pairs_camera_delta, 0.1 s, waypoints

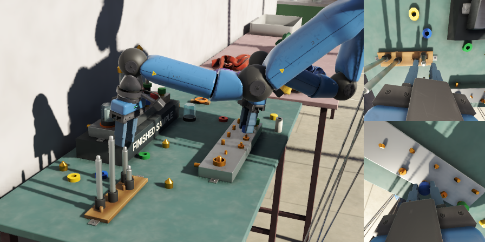R 217 21 1602, -16 94 30, -37 -34 87, 29. L -158 50 1318, -15 90 42, 53 -28 80, 31. Base. Camera 655, 3 -94 -35

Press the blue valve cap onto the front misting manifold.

R: position x=+1 y=+8 z=+3 rotation rx=-0.2 ry=+0.2 rz=+0.2 grip=-14 | L: position x=+0 y=+0 z=+0 rotation rx=+0.0 ry=+0.1 rz=+0.1 | base forward=+0 left=+0 turn_left=+0.0
